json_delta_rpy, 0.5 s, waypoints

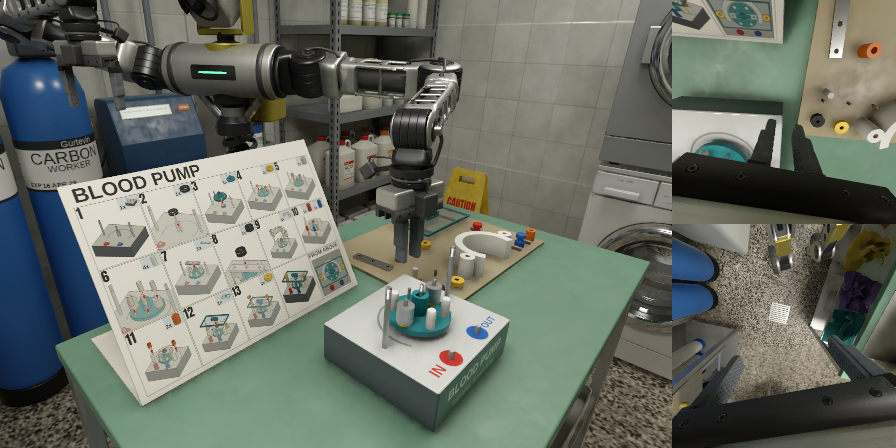R 295 -172 314, 0 0 -100, 0 100 0, 110. L 375 514 109, 3 5 -100, -80 59 0, 22. Base. Camera 1026 580 440, -88 -26 -40, -29 96 1

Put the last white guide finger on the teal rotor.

{"right": {"position": {"x": -0.1, "y": 0.1, "z": -0.2}}, "left": {"position": {"x": -80.0, "y": 8.1, "z": -48.2}, "rotation": {"roll": -2.4, "pitch": 1.6, "yaw": 0.0}}}
